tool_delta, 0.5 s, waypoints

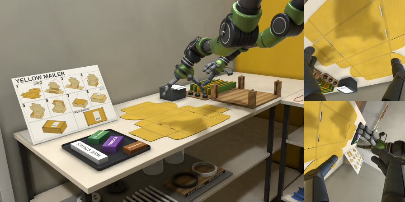R 254 326 1499, -71 35 -61, 9 -82 -56, 82, tips 0 -50 146, 12 49 147, -12 49 147. L 134 376 1380, -1 99 17, -99 1 -12, 126, tips 0 94 133, 12 -93 134, -12 -93 134. Base. Camera 1306, -1 28 96, 100 5 0

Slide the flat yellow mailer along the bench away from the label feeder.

R530446523500500500501t500500500i500501500m500501500 L510501564t500500501i500500500m500500500 B500500500
